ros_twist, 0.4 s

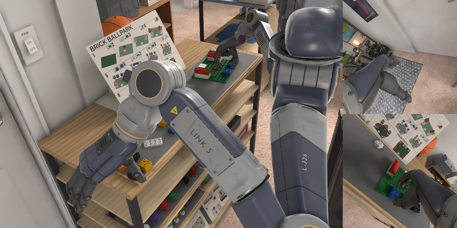R 317 -492 62, 0 0 -100, 99 -17 0, 40, tips 15 19 124, 24 75 125, 6 75 125, -10 41 64, -22 40 57. L 402 410 296, 0 0 -100, -82 -57 0, 96, tips 15 12 123, 21 -106 124, 4 -106 125, -13 -107 122, -28 -104 102. Base. Camera 144 747 755, 27 -75 -60, -96 -28 -9

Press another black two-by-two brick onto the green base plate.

right_twist: {linear: {x: 0.087, y: 0.160, z: 0.115}, angular: {x: -0.01, y: 0.00, z: 0.15}}
right_gripper: {position: 0.039}
right_thumb: {thumb_x: 0.000, thumb_y: 0.000, thumb_z: 0.000}
right_index: {index_x: 0.000, index_y: 0.000, index_z: 0.000}
right_middle: {middle_x: 0.000, middle_y: -0.003, middle_z: 0.000}
right_ring: {ring_x: 0.000, ring_y: -0.001, ring_z: 0.002}
right_little: {little_x: 0.002, little_y: 0.000, little_z: 0.003}
left_twist: {linear: {x: 0.000, y: -0.001, z: 0.000}, angular: {x: 0.00, y: 0.00, z: 0.00}}
left_gripper: {position: 0.096}
left_thumb: {thumb_x: 0.000, thumb_y: 0.000, thumb_z: 0.000}
left_index: {index_x: 0.000, index_y: 0.000, index_z: 0.000}
left_middle: {middle_x: 0.000, middle_y: 0.000, middle_z: 0.000}
left_ring: {ring_x: 0.000, ring_y: 0.000, ring_z: 0.000}
left_little: {little_x: 0.000, little_y: 0.000, little_z: 0.000}
cmd_vel: {linear: {x: 0.000, y: 0.000}, angular: {z: 0.000}}
